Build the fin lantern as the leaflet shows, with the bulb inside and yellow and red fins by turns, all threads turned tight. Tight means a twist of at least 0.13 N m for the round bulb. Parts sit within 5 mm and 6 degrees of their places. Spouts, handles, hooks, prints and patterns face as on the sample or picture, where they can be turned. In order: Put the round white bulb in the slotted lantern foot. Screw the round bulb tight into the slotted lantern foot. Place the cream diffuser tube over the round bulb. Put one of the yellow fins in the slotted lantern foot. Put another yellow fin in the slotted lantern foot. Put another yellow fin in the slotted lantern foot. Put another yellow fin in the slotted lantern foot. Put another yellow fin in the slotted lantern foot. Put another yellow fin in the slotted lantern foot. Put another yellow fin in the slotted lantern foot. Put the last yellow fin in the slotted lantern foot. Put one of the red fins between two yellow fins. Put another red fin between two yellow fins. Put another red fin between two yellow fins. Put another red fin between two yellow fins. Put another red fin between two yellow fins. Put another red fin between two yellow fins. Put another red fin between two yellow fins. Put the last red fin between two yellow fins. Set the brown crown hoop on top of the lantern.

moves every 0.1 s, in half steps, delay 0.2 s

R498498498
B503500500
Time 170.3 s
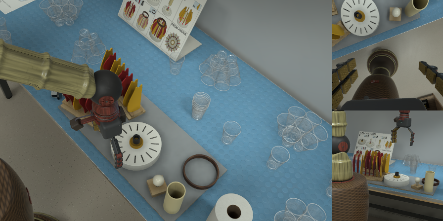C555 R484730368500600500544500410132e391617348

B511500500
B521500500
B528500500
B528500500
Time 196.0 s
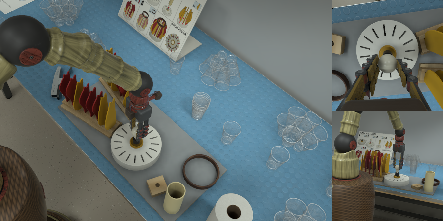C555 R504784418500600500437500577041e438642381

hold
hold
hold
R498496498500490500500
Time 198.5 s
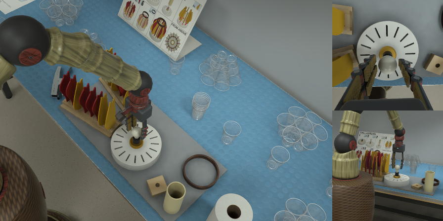C555 R504784418500600500583500444052e438642381

R499498496500386500500
R500498498500386500500
R500498498500386500500
R500496498500386500500
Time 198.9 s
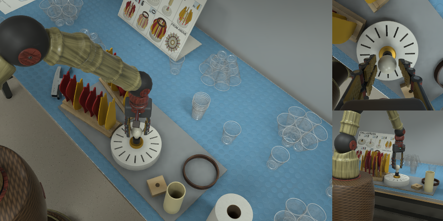C555 R504784418500600500600500510052e438642381

R497496497500386500500
R498496498500386502500
R500496498500386502500
R500496498502388500500
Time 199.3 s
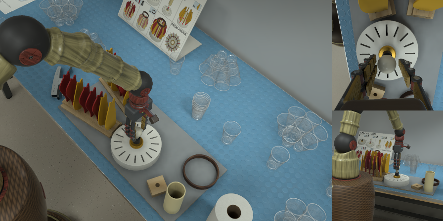C555 R504784418500600500555500584052e438642381

R499498496502402500500
R497498497500426500500
R499496496500454500500
R500496498
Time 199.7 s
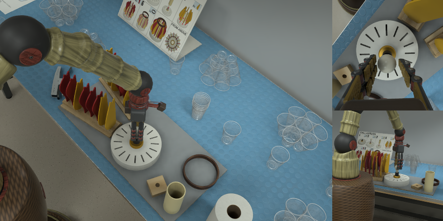C555 R504784418500600500493500600052e438642381

R500496498500494500500
R500496498500500500500
R500496498
R499498496500500500486
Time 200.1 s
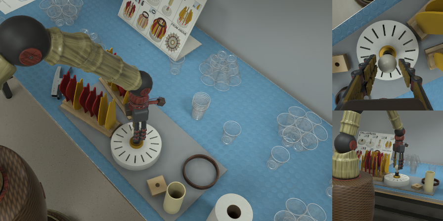C555 R504784418500600499472500596052e438642381

R497498497500500500500
hold
hold
hold
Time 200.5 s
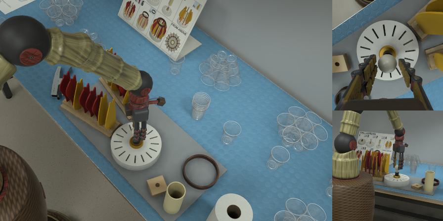C555 R504784418500600499472501596052e438642381

hold
hold
R500496498
R500496498502504500500
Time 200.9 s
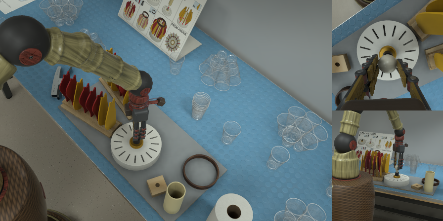C555 R504784418500600499472501596041e438642381

R500496498502526500500
R500496498500554500500
R500496498500584500500
R500496498500598500500
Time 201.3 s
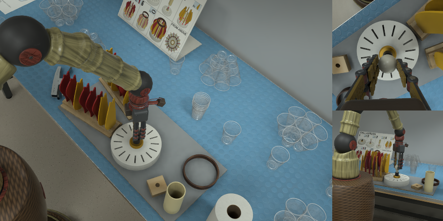C555 R504784418500600499478500598041e438642381

R500496498500584500500
R500496500500558500500
R500496500500542500500
R500496500500540498500
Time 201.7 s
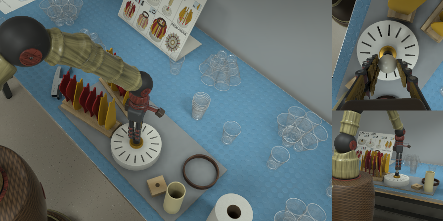C555 R504784417499600500540500592041e438642381

R500496500500540498500
R500496500500544500500
R500496500500568500500
R500496500500590500500
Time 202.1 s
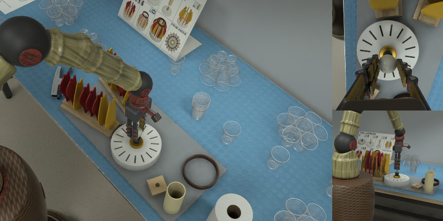C555 R504784417500600500561500579041e438642381

R500496500500582500500
R500496500500558500500
R500496500500542500500
R500496500500540500500
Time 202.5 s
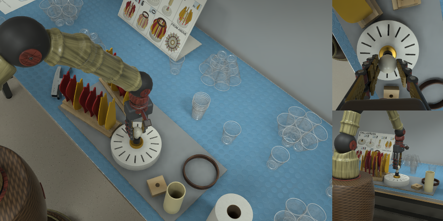C555 R504784417499600500594501534041e438642381

R500496500500540498500
R500496500500544498500
R500496502500568498500
R500496502502596498500
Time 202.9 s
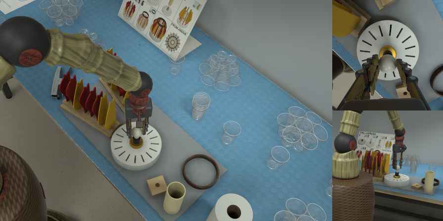C555 R503784417500600500599500510041e438642381

R500496502502612498500
R502496502502616498500
R502496502500618498500
R502496500500612498500
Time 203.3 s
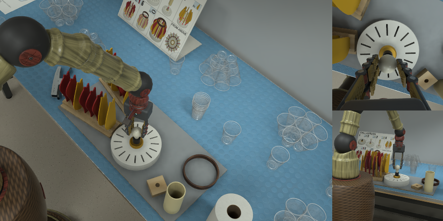C555 R503784417499600500583501444041e438642381

R502496500500584498500
R502496500500554498500
R502496500500538498500
R502496500500534498500
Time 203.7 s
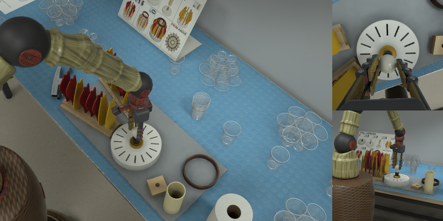C555 R503784417499600501530501405041e438642381

R502496500500532498500
R502496500498534498500
R502496500498546498500
R502496500498556498500
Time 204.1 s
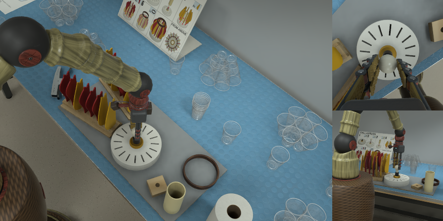C555 R503784417499600501509501400041e438642381

R502496500498562498500
R502496500498560498500
R502496500498560498500
R502496500498560498500
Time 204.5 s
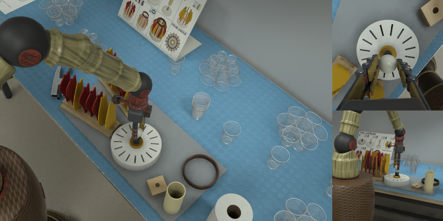C555 R503784418500600501474501404041e438642381

R502496500498560498500
R502496498498556500500
R502496498498544500500
R502496498498530500500
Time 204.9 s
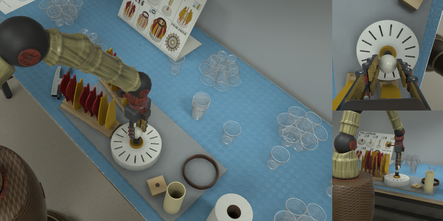C555 R503784418501600500433501426041e438642381

R502496498498522500500
R502496498500520500500
R502496498500520500500
R502496498500522500500
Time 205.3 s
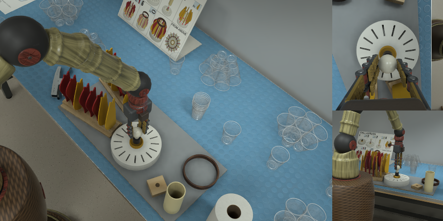C555 R503784418501600500419501441041e438642381

R502496498500534500500
R502496498500548500500
R502496498500558500500
R502496498500560500500
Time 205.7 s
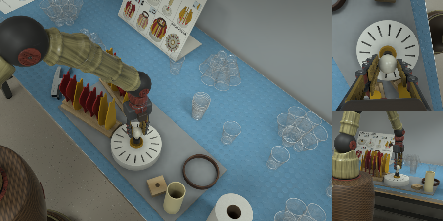C555 R503784418501600500410501456041e438642381

R502496498500560500500
R502496498500560500500
R502496498500560500500
R502496498500560500500
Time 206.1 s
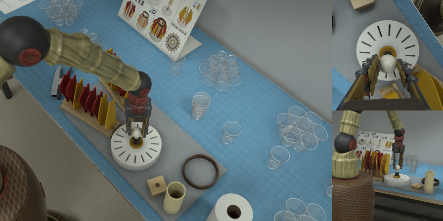C555 R503784418500600500400500495041e438642381

R502496498500560500500
R502496498500560500500
R500496498500560500500
R500496498500558500500
